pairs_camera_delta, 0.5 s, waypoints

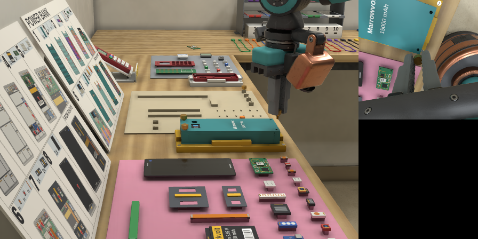R 194 -24 1038, -1 95 32, 84 -16 51, 12. Camera 1208, 1 -95 -31

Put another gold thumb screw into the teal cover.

position x=+0 y=+18 z=+4 rotation rx=-0.4 ry=-1.2 rz=-0.6 grip=-12
